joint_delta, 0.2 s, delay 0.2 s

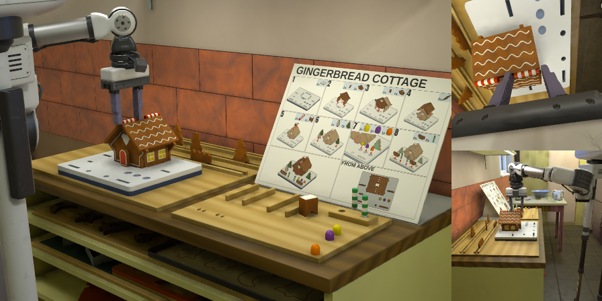R joints -69 105 76 112 70 97 54, 665 76 1002, 0 0 -100, -98 17 0, 50. Torso joints 587. Base. Camera -602 -1051 1360, 80 54 -26, 55 -83 -2

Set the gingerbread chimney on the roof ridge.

R530527473492466515476500
